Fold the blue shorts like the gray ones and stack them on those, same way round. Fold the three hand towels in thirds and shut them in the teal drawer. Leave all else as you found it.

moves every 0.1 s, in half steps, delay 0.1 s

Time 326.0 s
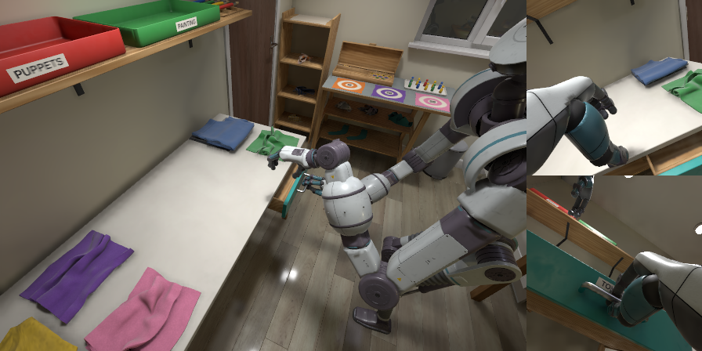C543 R571738484409513540488401506000t520550651i530560653m506557651e715700497 L531666431484595526588526460070t521487653i530397655m506397654e604698332

R537496484m501494497
R539498484t505532485i498480490
R539498484
R537498484
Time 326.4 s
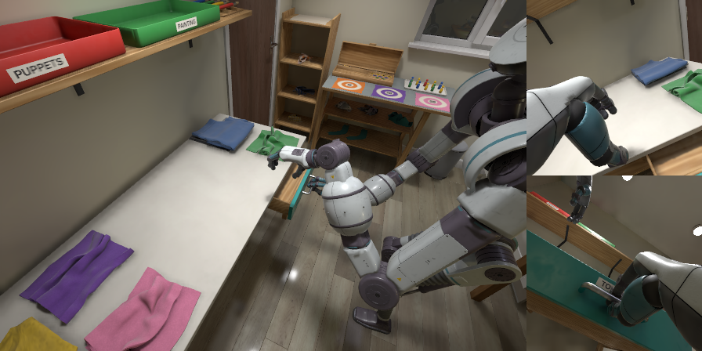C543 R578738481409513540488401506000t521549652i530560653m507557652e720699497 L531666431484595526588526460070t521487653i530397655m506397654e604698332

R537498484
R537498484
R539500484
R539500484
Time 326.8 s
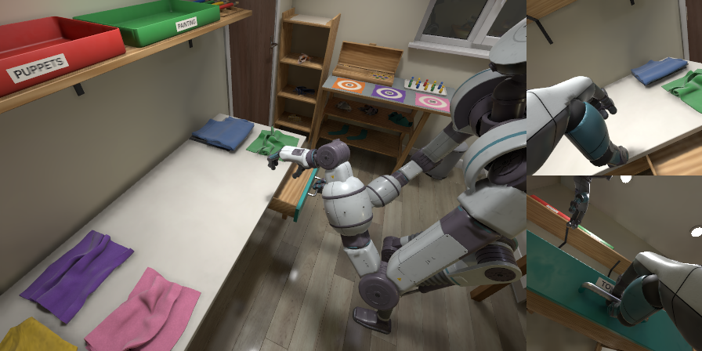C543 R584738478409513540488401506000t521549652i530560653m507557652e724699497 L531666431484595526588526460070t521487653i530397655m506397654e604698332

R539500484
R537500484
R537500484
R538500486
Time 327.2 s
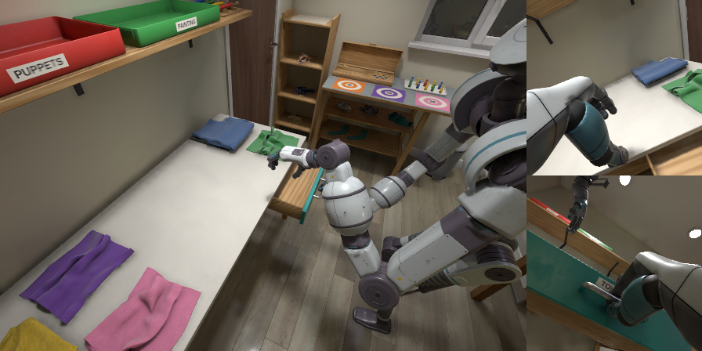C543 R592738475409513540488401506000t521550652i530560653m507557652e730698497 L531666431484595526588526460070t521487653i530397655m506397654e604698332

R530500488
R523500492
R514500497
hold
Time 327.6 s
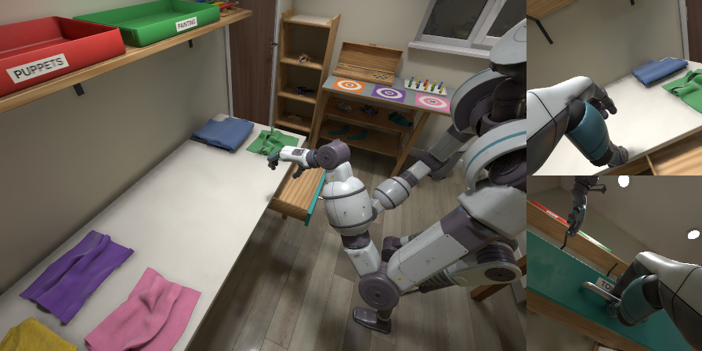C543 R596738473409513540488401506000t521550652i531560653m507557652e732697497 L531666431484595526588526460070t521487653i530397655m506397654e604698332

hold
R504500499
R508500498
R512500497
R516500496
R515500494
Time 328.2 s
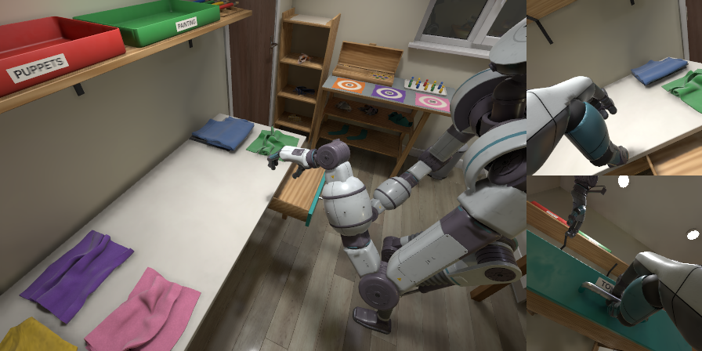C543 R597738472409513540488401506000t521550652i531560653m507557652e733697497 L531666431484595526588526460070t521487653i530397655m506397654e604698332

R515500494
R516500496
R516500496
R515500494
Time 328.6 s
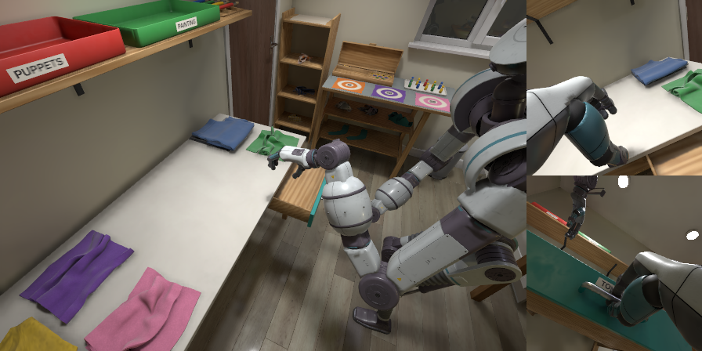C543 R600738471409513540488401506000t521550652i531560653m507557652e735696497 L531666431484595526588526460070t521487653i530397655m506397654e604698332

R515500494
R515500494
R516500496
R516500496
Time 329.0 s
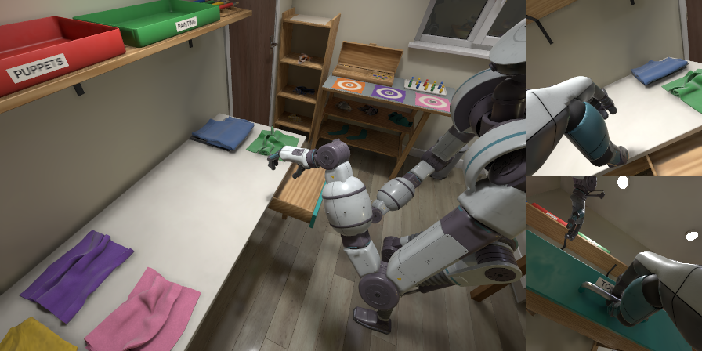C543 R602738470409513540488401506000t521550652i531560653m507557652e736696497 L531666431484595526588526460070t521487653i530397655m506397654e604698332

R516500496
R516500496
R516500496
R516500496
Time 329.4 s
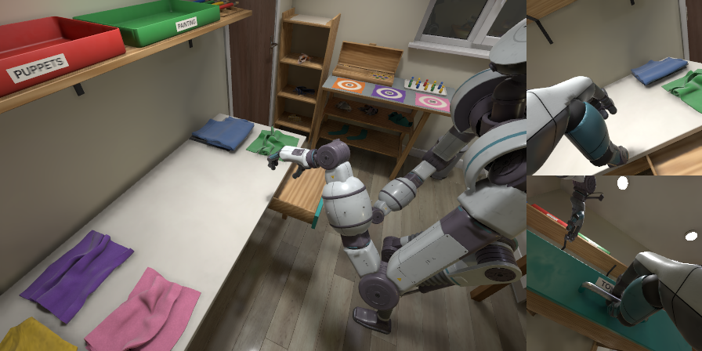C543 R604738469409513540488401506000t521550652i531560653m507557652e738695496 L531666431484595526588526460070t521487653i530397655m506397654e604698332

R516500496
R516500496
R516500496
R514500497
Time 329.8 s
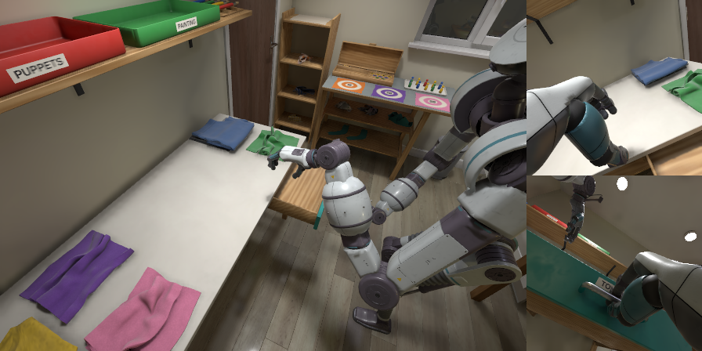C543 R606738468409513540488401506000t521550652i531560653m507557652e739695496 L531666431484595526588526460070t521487653i530397655m506397654e604698332

R514500497
R516500496
R516500496
R516500496
